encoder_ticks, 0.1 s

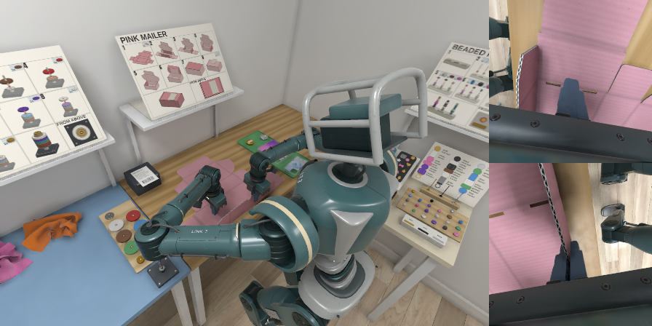R joints 72 20 -88 110 73 -91 -4, 352 -12 847, -1 1 -100, -100 -8 1, 3. L joints 75 48 -88 114 79 -83 -20, 399 169 851, -1 -6 -100, 100 7 -2, 0. Torso joints 367. Base. Camera -138 529 1663, 55 -52 -65, -65 -76 5
2866,2271,1047,3301,2879,1007,1998,3,2904,2597,1044,3346,2951,1106,1818,0,367,0,0,2048

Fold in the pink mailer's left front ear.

2863,2272,1044,3298,2879,1009,1995,0,2898,2706,1034,3447,2923,1093,1820,0,367,0,0,2048
